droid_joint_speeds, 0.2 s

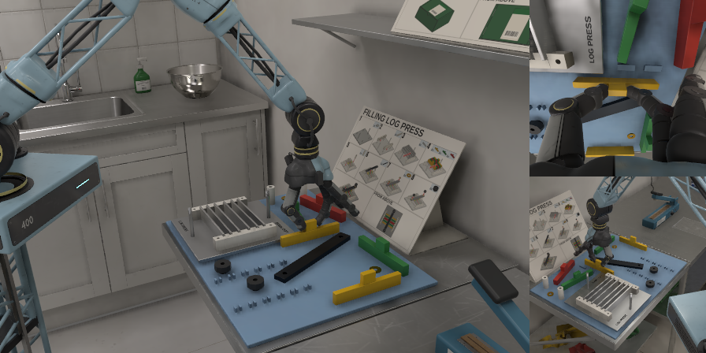R joints -33 45 -5 97 7 35 -15, 681 343 866, 3 2 -100, 78 62 4, 26, tips 0 -26 175, 30 113 167, 0 23 178, -30 114 166. Torso joints 523. Camera 896 -881 1489, -24 90 -37, 97 24 -4

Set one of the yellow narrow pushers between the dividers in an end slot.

[0.01, -0.03, 0.00, 0.01, 0.00, 0.02, 0.00, 0.93, 0.000, 0.005, -0.003, 0.000, -0.009, 0.006, 0.000, 0.000, 0.000, 0.000, -0.018, 0.010, 0.001]
